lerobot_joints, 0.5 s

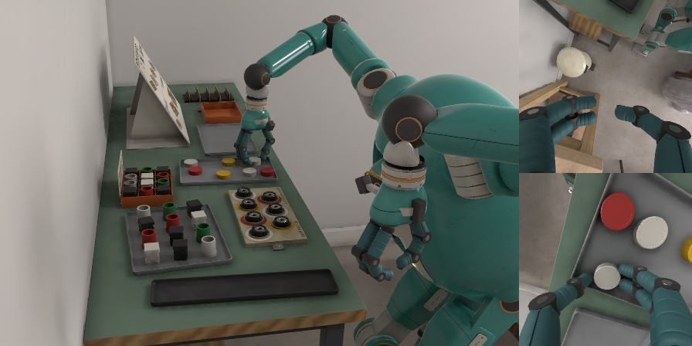R joints 83 114 -69 126 100 -71 10, 368 -407 21, 1 0 -100, 91 42 1, 38, tips 0 -28 146, 12 27 146, -12 27 146. L joints 94 127 -56 124 -61 93 -133, 321 427 170, 0 0 -100, -93 -36 0, 22, tips 0 20 129, 12 -19 131, -12 -19 131. Torso joints 399. Base. Camera 665 1119 651, -18 -90 -40, -98 19 2
{"right_j1.pos": 83.4, "right_j2.pos": 114.2, "right_j3.pos": -69.1, "right_j4.pos": 126.4, "right_j5.pos": 100.3, "right_j6.pos": -70.7, "right_j7.pos": 9.5, "right_grip.pos": 30, "right_thumb_x.pos": 0.0, "right_thumb_y.pos": -28.4, "right_thumb_z.pos": 145.6, "right_index_x.pos": 11.5, "right_index_y.pos": 26.9, "right_index_z.pos": 146.5, "right_middle_x.pos": -11.5, "right_middle_y.pos": 26.8, "right_middle_z.pos": 146.4, "left_j1.pos": 94.3, "left_j2.pos": 127.1, "left_j3.pos": -56.0, "left_j4.pos": 123.8, "left_j5.pos": -61.4, "left_j6.pos": 92.9, "left_j7.pos": -133.3, "left_grip.pos": 18, "left_thumb_x.pos": 0.0, "left_thumb_y.pos": 20.3, "left_thumb_z.pos": 129.5, "left_index_x.pos": 11.5, "left_index_y.pos": -19.5, "left_index_z.pos": 131.0, "left_middle_x.pos": -11.5, "left_middle_y.pos": -19.0, "left_middle_z.pos": 131.1, "t1.pos": 398.9, "forward.pos": 0.0, "left.pos": 0.0, "turn_left.pos": 0.0}

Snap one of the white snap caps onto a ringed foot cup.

{"right_j1.pos": 83.4, "right_j2.pos": 114.0, "right_j3.pos": -69.0, "right_j4.pos": 126.4, "right_j5.pos": 100.1, "right_j6.pos": -70.7, "right_j7.pos": 10.2, "right_grip.pos": 11, "right_thumb_x.pos": 0.0, "right_thumb_y.pos": -4.3, "right_thumb_z.pos": 136.8, "right_index_x.pos": 11.5, "right_index_y.pos": 7.6, "right_index_z.pos": 141.2, "right_middle_x.pos": -11.5, "right_middle_y.pos": 9.5, "right_middle_z.pos": 141.8, "left_j1.pos": 94.4, "left_j2.pos": 127.1, "left_j3.pos": -56.0, "left_j4.pos": 123.8, "left_j5.pos": -61.4, "left_j6.pos": 93.0, "left_j7.pos": -133.3, "left_grip.pos": 18, "left_thumb_x.pos": 0.0, "left_thumb_y.pos": 20.2, "left_thumb_z.pos": 130.1, "left_index_x.pos": 11.5, "left_index_y.pos": -19.6, "left_index_z.pos": 131.0, "left_middle_x.pos": -11.5, "left_middle_y.pos": -18.8, "left_middle_z.pos": 131.1, "t1.pos": 398.8, "forward.pos": 0.0, "left.pos": -0.1, "turn_left.pos": 0.0}
